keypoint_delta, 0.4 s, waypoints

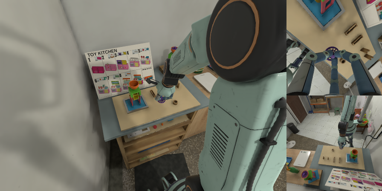R 102 518 481, -7 95 29, 75 -14 65, 7, tips 0 -13 146, 8 4 145, -11 8 146. Camera 634, 0 72 69, 100 0 0

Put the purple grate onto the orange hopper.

R446422519502502494488504487t500508496i495497497m508491495
